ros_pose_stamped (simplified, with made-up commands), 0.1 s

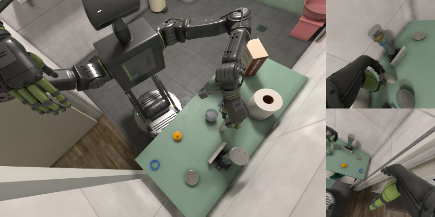R 277 -257 450, 0 0 -100, 100 0 0, 96, tips 15 -12 123, 21 106 124, 4 106 125, -13 107 122, -28 104 102. L 547 173 126, 0 0 -100, -99 12 0, 19, tips 15 -29 125, 24 -62 126, 7 -64 125, -10 -40 61, -21 -39 55. Camera 615 -92 743, -40 10 -91, 52 84 -14
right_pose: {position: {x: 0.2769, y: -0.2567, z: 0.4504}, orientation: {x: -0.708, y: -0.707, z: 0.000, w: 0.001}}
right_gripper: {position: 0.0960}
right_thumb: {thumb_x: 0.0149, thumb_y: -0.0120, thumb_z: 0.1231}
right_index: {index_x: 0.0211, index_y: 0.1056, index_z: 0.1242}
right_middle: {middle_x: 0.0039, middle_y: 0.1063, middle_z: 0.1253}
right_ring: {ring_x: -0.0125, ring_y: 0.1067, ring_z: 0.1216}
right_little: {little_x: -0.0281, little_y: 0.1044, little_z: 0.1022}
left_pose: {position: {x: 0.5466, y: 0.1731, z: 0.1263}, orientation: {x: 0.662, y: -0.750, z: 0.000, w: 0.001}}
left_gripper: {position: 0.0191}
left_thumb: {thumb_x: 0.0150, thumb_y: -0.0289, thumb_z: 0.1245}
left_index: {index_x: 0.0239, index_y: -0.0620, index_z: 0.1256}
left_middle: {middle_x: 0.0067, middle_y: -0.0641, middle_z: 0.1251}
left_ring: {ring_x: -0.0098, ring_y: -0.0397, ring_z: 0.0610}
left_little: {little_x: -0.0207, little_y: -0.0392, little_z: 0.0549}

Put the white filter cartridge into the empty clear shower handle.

right_pose: {position: {x: 0.2769, y: -0.2568, z: 0.4503}, orientation: {x: -0.708, y: -0.706, z: 0.000, w: 0.001}}
left_pose: {position: {x: 0.5444, y: 0.1767, z: 0.1552}, orientation: {x: 0.662, y: -0.750, z: 0.000, w: 0.000}}
left_gripper: {position: 0.0042}
left_thumb: {thumb_x: 0.0161, thumb_y: -0.0381, thumb_z: 0.1227}
left_index: {index_x: 0.0229, index_y: -0.0563, index_z: 0.1240}
left_middle: {middle_x: 0.0066, middle_y: -0.0603, middle_z: 0.1238}
left_ring: {ring_x: -0.0099, ring_y: -0.0398, ring_z: 0.0589}
left_little: {little_x: -0.0207, little_y: -0.0391, little_z: 0.0529}
